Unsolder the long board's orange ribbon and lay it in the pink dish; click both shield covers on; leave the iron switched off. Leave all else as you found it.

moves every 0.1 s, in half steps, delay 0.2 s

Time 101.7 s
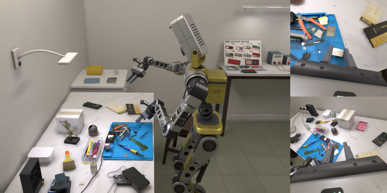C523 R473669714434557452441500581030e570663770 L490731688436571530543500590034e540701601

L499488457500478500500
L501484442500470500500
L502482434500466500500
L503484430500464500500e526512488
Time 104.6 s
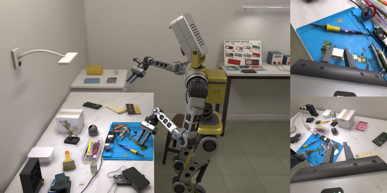C523 R473669714434557452441500581030e570663770 L495735622449571451430500572034e562709589

L502508501
L504516501499500502500
L504516501
L502512501
hold
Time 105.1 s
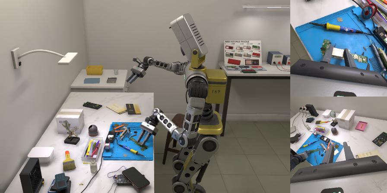C523 R473669714434557452441500581030e570663770 L495737622449571451430500572034e563709589

L500502500500500500507
hold
hold
hold
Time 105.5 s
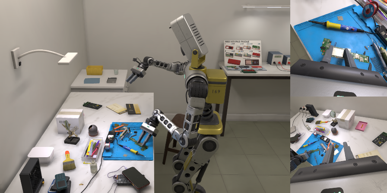C523 R473669714434557452441500581030e570663770 L495738622449570451430500572042e563709589

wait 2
L500498500
L500488500
L500480500
L500486500
hold
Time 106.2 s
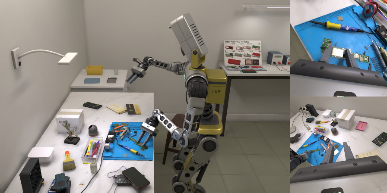C523 R473669714434557452441500581030e570663770 L495737622449570451430500572041e563709589

L500498500
hold
L500500500501500498460
L498500499505500493460
L496500500511500487463e507500509
